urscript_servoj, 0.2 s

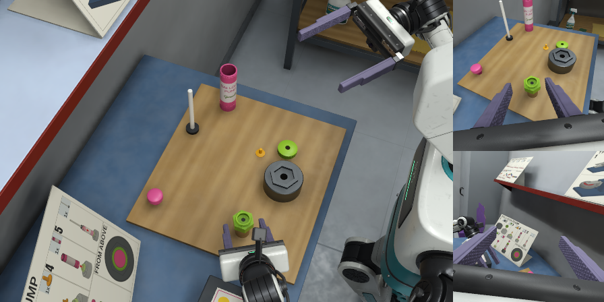R joints 63 62 -11 141 -93 55 25, 381 -99 460, 62 78 -7, 78 -61 11, 128. L joints 24 55 -11 127 -91 72 -14, 439 154 153, 37 -69 -62, -86 -50 6, 68. Torso joints 294. Base. Camera 302 650 1239, 19 -52 -84, -93 -36 1
servoj([1.1067, 1.0878, -0.1989, 2.4622, -1.6176, 0.9680, 0.4366]) # right
rq_move(0) # right
servoj([0.4205, 0.9673, -0.1852, 2.2140, -1.5952, 1.2579, -0.2366]) # left
rq_move(121) # left
set_torso([0.294])
set_base([0.000, 0.000, 0.0000])

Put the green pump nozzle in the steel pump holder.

servoj([1.1045, 1.0878, -0.1976, 2.4616, -1.6156, 0.9664, 0.4336]) # right
servoj([0.5498, 0.8787, -0.3907, 2.2129, -1.7782, 1.3117, -0.1505]) # left
